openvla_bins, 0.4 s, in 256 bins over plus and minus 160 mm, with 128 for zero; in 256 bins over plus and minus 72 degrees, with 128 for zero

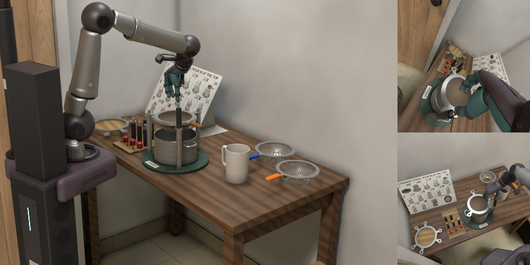R -95 -137 2108, 1 93 37, -45 -32 83, 38, tips 13 14 125, 23 67 125, 7 66 126, -10 40 66, -22 39 60. Base. Camera 937, 1 -93 -36

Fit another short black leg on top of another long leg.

94 131 209 126 156 139 62 128 128 128 128 128 128 128 128 128 128 128 128 128 128 128 128 128 128
